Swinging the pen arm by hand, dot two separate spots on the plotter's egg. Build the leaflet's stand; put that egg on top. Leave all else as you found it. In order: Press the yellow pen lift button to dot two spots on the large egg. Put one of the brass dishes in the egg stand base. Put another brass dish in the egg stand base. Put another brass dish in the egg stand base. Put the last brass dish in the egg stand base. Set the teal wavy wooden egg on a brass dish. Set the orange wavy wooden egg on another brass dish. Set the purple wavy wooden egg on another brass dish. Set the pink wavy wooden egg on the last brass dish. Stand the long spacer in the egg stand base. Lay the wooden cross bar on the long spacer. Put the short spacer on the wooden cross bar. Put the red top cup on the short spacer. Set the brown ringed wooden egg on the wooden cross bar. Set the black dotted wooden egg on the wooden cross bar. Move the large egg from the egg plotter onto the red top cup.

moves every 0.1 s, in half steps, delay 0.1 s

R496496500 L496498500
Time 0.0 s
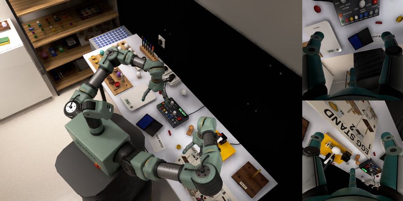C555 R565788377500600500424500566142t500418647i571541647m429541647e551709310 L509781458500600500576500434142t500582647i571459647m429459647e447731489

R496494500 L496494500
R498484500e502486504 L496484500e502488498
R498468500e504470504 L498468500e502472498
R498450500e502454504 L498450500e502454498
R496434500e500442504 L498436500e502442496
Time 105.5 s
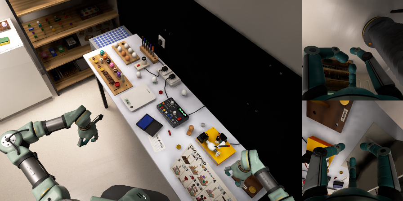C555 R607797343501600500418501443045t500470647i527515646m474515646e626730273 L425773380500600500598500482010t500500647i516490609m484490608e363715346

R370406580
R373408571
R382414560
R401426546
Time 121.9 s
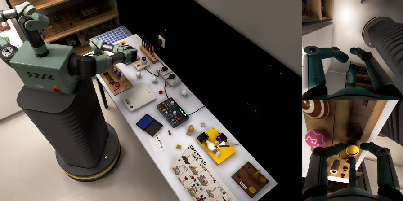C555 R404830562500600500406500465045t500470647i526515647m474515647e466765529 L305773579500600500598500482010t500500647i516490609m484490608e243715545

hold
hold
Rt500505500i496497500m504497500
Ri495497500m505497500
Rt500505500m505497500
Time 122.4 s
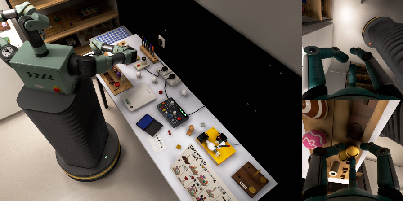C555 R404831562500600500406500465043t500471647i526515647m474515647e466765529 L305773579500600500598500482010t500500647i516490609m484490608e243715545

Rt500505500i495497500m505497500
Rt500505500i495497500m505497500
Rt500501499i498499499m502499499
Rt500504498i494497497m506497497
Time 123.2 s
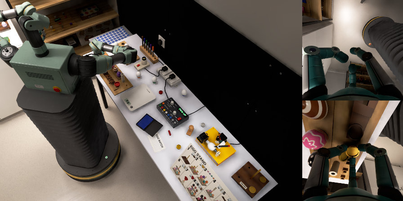C555 R404831562500600500406500465031t500477646i520511646m479511647e466765529 L305773579500600500598500482010t500500647i516490609m484490608e243715545

R501442499t500508497i489494495
R500440497m512494495
R500454497
R500472497
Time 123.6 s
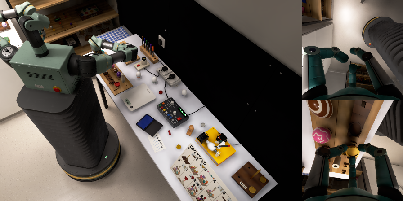C555 R404824562500600500406500465031t500477646i520511646m480511647e467761530 L305773579500600500598500482010t500500647i516490609m484490608e243715545

hold
hold
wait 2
R517490495
R537482491
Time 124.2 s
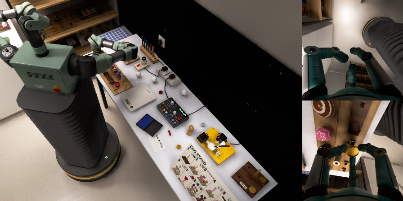C555 R404822562500600500406500465031t500477646i520511646m480512647e467759531 L305773579500600500598500482010t500500647i516490609m484490608e243715545

R569470487
R595460480
R623450476
R642442472
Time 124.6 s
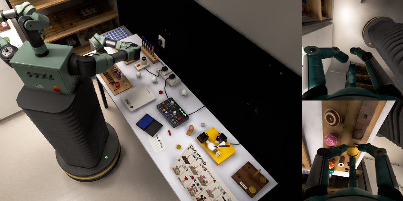C555 R412818561500600500406500465031t500477646i520511646m480512647e474756527 L305773579500600500598500482010t500500647i516490609m484490608e243715545

R653436470
R657436469
R659434468
R657434469
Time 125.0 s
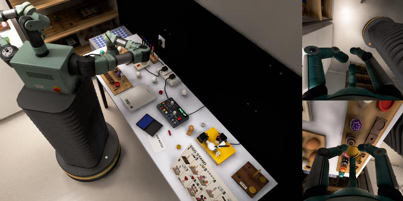C555 R434810557499600500406500465031t500477646i520511646m480512647e489748513 L305773579500600500598500482010t500500647i516490609m484490608e243715545

R646438471
R630444474
R603456477
R576466483
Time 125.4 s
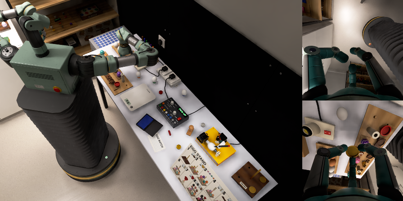C555 R457800553499600500406500465031t500477646i520511646m480512647e500738497 L305773579500600500598500482010t500500647i516490609m484490608e243715545

R546478488
hold
hold
hold
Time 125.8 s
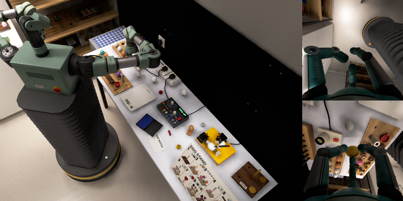C555 R467797551499600500406500465031t500477646i520511646m480512647e503735490 L305773579500600500598500482010t500500647i516490609m484490608e243715545

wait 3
R499498499
R496498498i488495496
hold
hold
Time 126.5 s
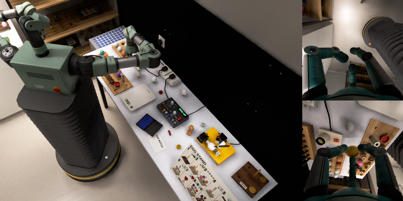C555 R467796551500600500406500465031t500477646i520512646m480512647e503735490 L305773579500600500598500482010t500500647i516490609m484490608e243715545

hold
hold
B499499500
B496497500
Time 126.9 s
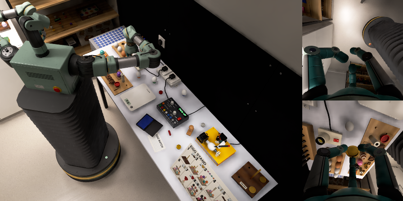C555 R467797551500600500406500465031t500477646i520512647m480512647e503735490 L305773579500600500598500482010t500500647i516490609m484490608e243715545

B492493500
B488488500
B484484500
B480480500
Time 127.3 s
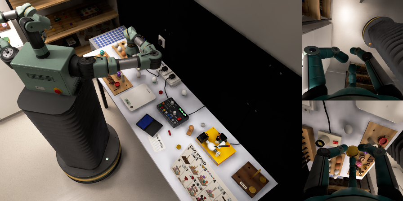C555 R469796547500600500406500465031t500477646i520512647m480512647e505735487 L307773575501600500598499482010t500500647i516490609m484490608e245715541

B475476500
B472473500
B468470500
B465466500
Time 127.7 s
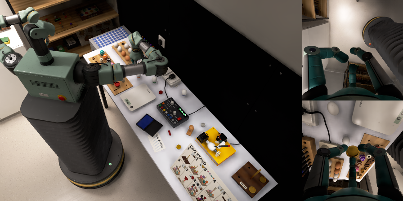C555 R478796535500600500406500465031t500477646i520512647m480512647e513735475 L316773563500600500598500482010t500500647i516490609m484490608e253715530

B461463500
B459460500
B456457500
B453455500
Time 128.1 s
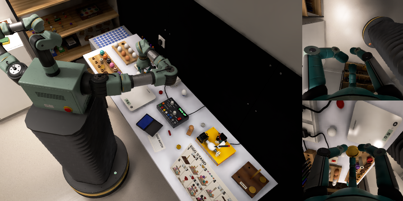C555 R490796516500600500406500465031t500477646i520512647m480512647e525735457 L329773544500600500598500482010t500500647i516490609m484490608e265715512

B451453500
B449451500
B448450500
B446449500
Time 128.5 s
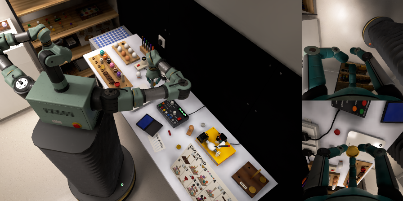C555 R506796492500600500406500465031t500477646i520512647m480512647e541735434 L345773520500600500598500482010t500500647i516490609m484490608e281715488

B446447500
B445446500
B445447500
Ri488494494m512495495 B444447500
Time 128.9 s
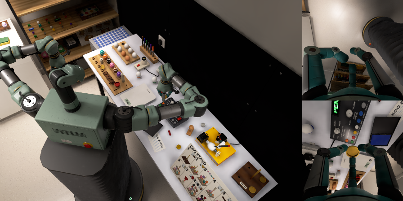C555 R524797465500600500406500465031t500477646i520512647m480512647e558735408 L363773493500600500598500482010t500500647i516490609m484490608e299715462

B445447500
B445447500
B447449500
B448450500
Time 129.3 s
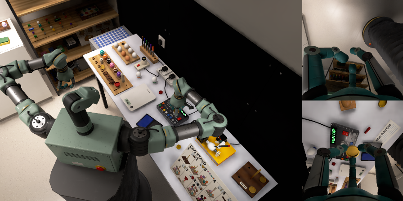C555 R542797439500600500406500465031t500477646i520512646m480512647e576735381 L381773467500600500598500482010t500500647i516490609m484490608e317715436

B450452500
B451453500
B454455500
B456458500
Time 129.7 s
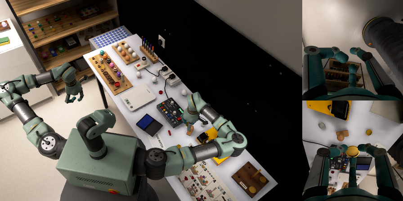C555 R559797415500600500406500465031t500477646i520512646m480512647e593735357 L397773443500600500598500482010t500500647i516490609m484490608e333715411

B459461500
B462464500
B466467500
B469470500
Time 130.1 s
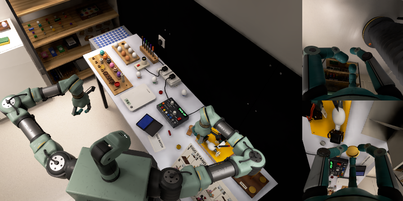C555 R572797395499600500406500465031t500477646i520512646m480512647e606735337 L410773423500600500598500482010t500500647i516490609m484490608e347715391

B473473500
B476477500
B480481500
B485485500
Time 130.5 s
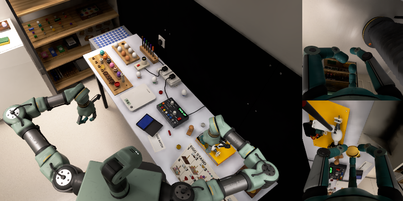C555 R580797382499600500406500465031t500477646i520512646m480512647e615735323 L419773410500600500598500482010t500500647i516490609m484490608e356715378

B489489500
B493494500
hold
hold
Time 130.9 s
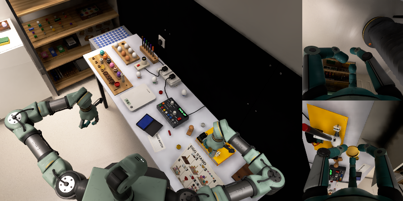C555 R584797377499600500406500465031t500477646i520512646m480512647e619735317 L422773405500600500598500482010t500500647i516490609m484490608e360715372

hold
hold
hold
hold
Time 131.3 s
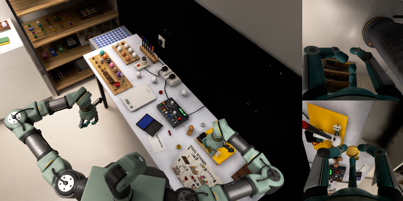C555 R583797378500600500406500465031t500477646i520512646m480512647e619735317 L422773406500600500598500482010t500500647i516490609m484490608e360715371

R500476497
R499452499
R497414500
R503388500500498500500
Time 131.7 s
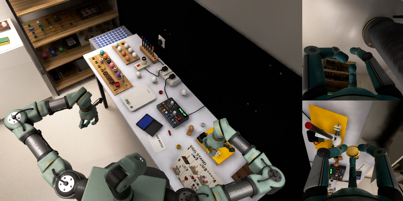C555 R583793378500600500406500465031t500477646i520512646m480512647e620734317 L422773406500600500598500482010t500500647i516490609m484490608e360715371

R529376509500492500500
R564388520500484500500
R607432530500474500500
R638486532500464500500
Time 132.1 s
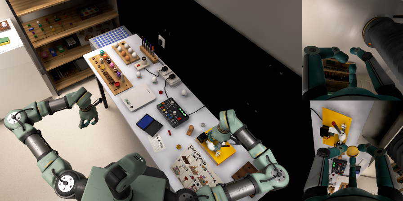C555 R588776380500600500408500461031t500477646i520512646m480512647e620727317 L422773406500600500598500482010t500500647i516490609m484490608e360715371

R659536524500460500500
R664568512501456499500
R663590496501456499500
R657602480503458497500
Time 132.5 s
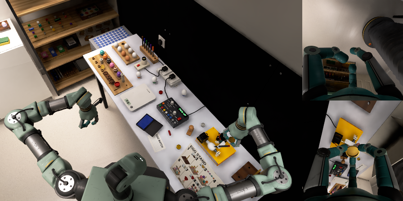C555 R612780384499600500418499443031t500477646i520512646m480512647e621725314 L422773406500600500598500482010t500500647i516490609m484490608e360715371

R645614461502460496500
R632622443502462496500
R615628421502466496500
R596630409501470499500i488495495
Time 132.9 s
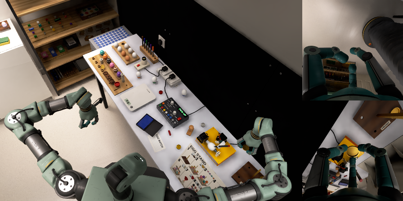C555 R634798379499600500432499427031t500477646i520512646m480512647e622730310 L422773406500600500598500482010t500500647i516490609m484490608e360715371

R570630416501476499500
R549626435501482499500
R526610460
R513586478
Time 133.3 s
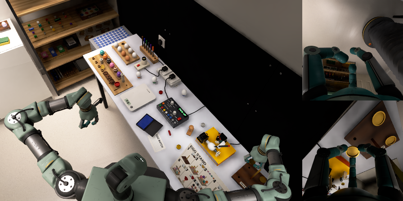C555 R645818367499600501442500419031t500477646i520512646m480512647e622736304 L422773406500600500598500482010t500500647i516490609m484490608e360715371

R503554492
R499526496
hold
hold
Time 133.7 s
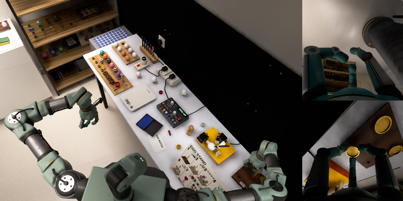C555 R646828366499600501443500418031t500477646i520512646m480512647e621740305 L422773406500600500598500482010t500500647i516490609m484490608e360715371

hold
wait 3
R497494500
hold
hold
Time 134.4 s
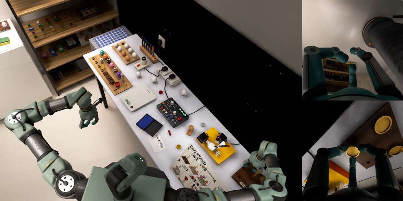C555 R646828366500600501443500418031t500477646i520512646m480512647e621741305 L422773406500600500598500482010t500500647i516490609m484490608e360715371

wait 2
R497498500
R497502500
R497506500
R497508500
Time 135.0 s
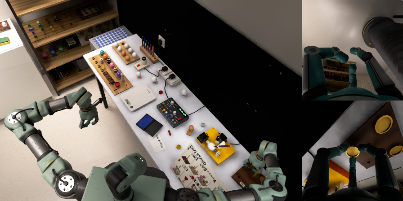C555 R646828366500600501443500418031t500477646i520512646m480512647e621741306 L422773406500600500598500482010t500500647i516490609m484490608e360715371

R497508500
R497508500
R496510498
R497510497
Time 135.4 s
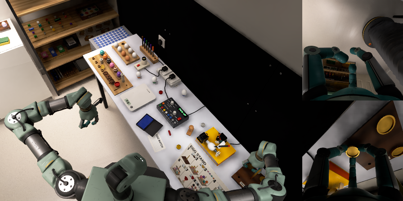C555 R646830366500600501443500418031t500477646i520512646m480512647e621742306 L422773406500600500598500482010t500500647i516490609m484490608e360715371

R497508497
hold
hold
hold
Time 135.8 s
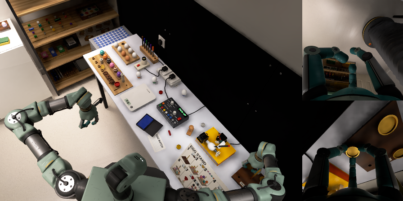C555 R646831366500600501443500418031t500477646i520512646m480512647e621742307 L422773406500600500598500482010t500500647i516490609m483490608e360715371

hold
Rt500504499i494498498m506497498
Rt500499500i499500500m501500500
Rt500498500i501501500m499501500
Rt500497500i502501500m498501500
Rt500497500i503502500m497502500
Rt500495500i505502500m496503500
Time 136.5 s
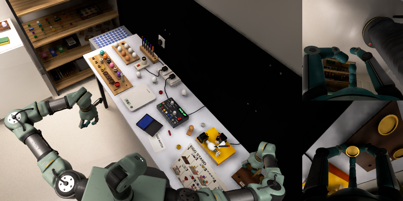C555 R646832366500600501443500418036t500474647i522513647m477513647e621743307 L422773406500600500598500482010t500500647i516490609m484490608e360715371

Ri504502500
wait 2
R499496499
hold
R499494499
R499486499
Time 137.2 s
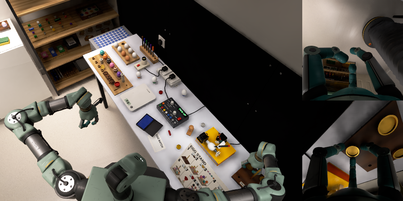C555 R646831366500600501443500418045t500470647i526515647m474516647e621743307 L422773406500600500598500482010t500500647i516490609m484490608e360715371

R499470499
R490446507500498500500
R475416523500494500500
R454390547500488500500
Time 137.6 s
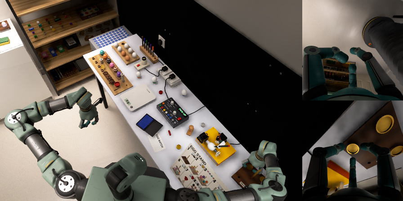C555 R646827367500600501443500418045t500470647i526515647m474516647e621741306 L422773406500600500598500482010t500500647i516490609m484490608e360715371

R437372567499484499500
R416372586499478499500e494458551
R401380599499474499500
R388398609500470500500
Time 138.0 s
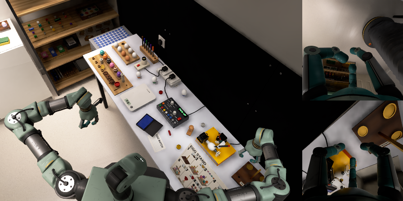C555 R636809377500600501451501413045t500470647i526515647m474516647e622735308 L422773406500600500598500482010t500500647i516490609m484490608e360715371

R375418615500468500500
R364436612500466500500
R349446601500464500500
R339454569500464500500
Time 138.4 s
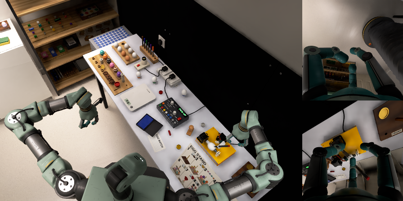C555 R617797395500600501466501406045t500470647i526515647m474516647e618731322 L422773406500600500598500482010t500500647i516490609m484490608e360715371

R330460523500464500500
R335466478500468500500
R349472442500474500500
R379482434499480501500
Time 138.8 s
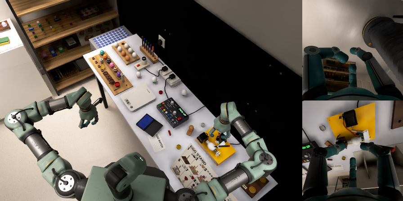C555 R592791399500600501484501401045t500470647i526515647m474516647e614729331 L422773406500600500598500482010t500500647i516490609m484490608e360715371

R414498443
R447508462499492501500
R472510477
hold
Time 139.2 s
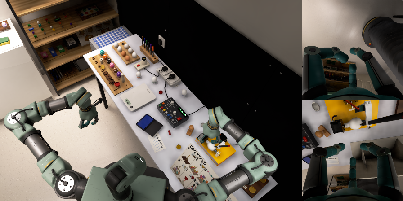C555 R579791391501600500491500400045t500470647i526515647m474516647e615729330 L422773406500600500598500482010t500500647i516490609m484490608e360715371

hold
hold
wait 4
R501498499
hold
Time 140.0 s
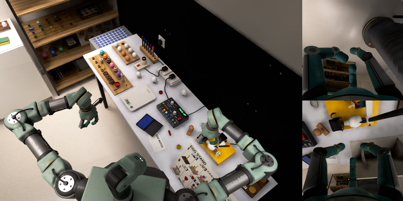C555 R578791390500600500492500400045t500470647i526515647m474516647e615730330 L422773406500600500598500482010t500500647i516490609m484490608e360715371

hold
R500498497
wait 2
B501501500
B504504500
B508508500
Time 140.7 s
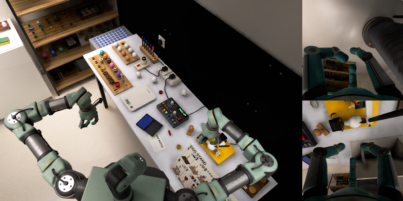C555 R578791390500600500492500400045t500470647i526515647m474516647e615730330 L422773406500600500598500482010t500500647i516490609m484490608e360715371

B513513500
B518517500
B522522500
B526526500
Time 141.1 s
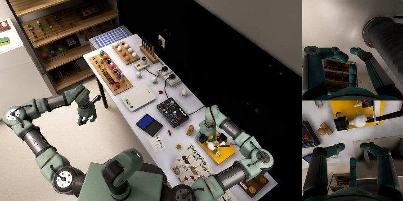C555 R574791396500600500492500400045t500470647i526515647m474516647e611730336 L418773411500600500598500482010t500500647i516490609m483490608e356715377

B530529499
B534533499
B538536500
B541540500
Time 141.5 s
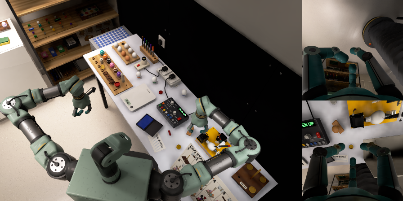C555 R565791410500600500492500400045t500470647i526515647m474516647e601730350 L408773426500600500598500482010t500500647i516490609m484490608e346715392

B544543500
B546545499
B549547500
B551549500
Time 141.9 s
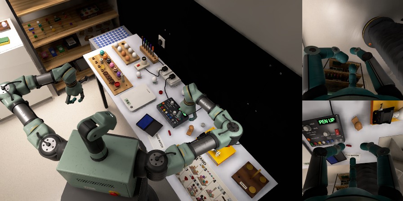C555 R550792431500600500492500400045t500470647i526515647m474516647e587730371 L394773447500600500598500482010t500500647i516490609m484490608e332715413

B552551500
B553552499
B554553499
B555553500
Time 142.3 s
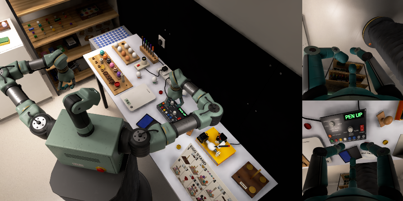C555 R534792456500600500492500400045t500470647i526515647m474516647e570730395 L377773472500600500598500482010t500500647i516490609m484490608e315715438

B555553500
B554553499
B553552499
B552551500
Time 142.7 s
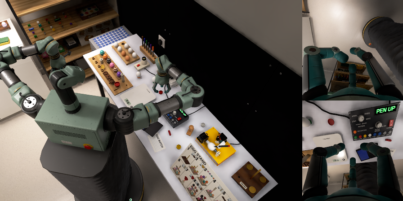C555 R516792482500600500491500400045t500470647i526515647m474516647e552730422 L359773499500600500598500482010t500500647i516490609m484490608e297715464

B551550500
B549548500
B547545499
B544542499
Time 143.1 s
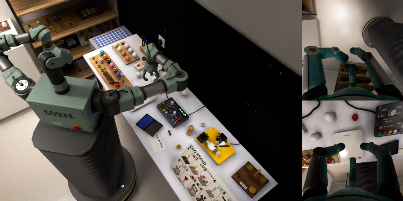C555 R499791507500600500491500400045t500470647i526515647m474516647e536730446 L342773523500600500598500482010t500500647i516490609m484490608e280715489

B541540500
B538537500
B534534500
B530530500
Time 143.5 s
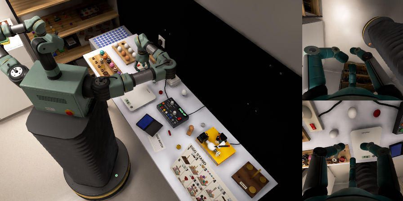C555 R485791527500600500491500400045t500470647i526515647m474516647e522730466 L329773544500600500598500481010t500500647i516490609m484490608e267715510

B527526500
B523521499
B518517499
B513513500
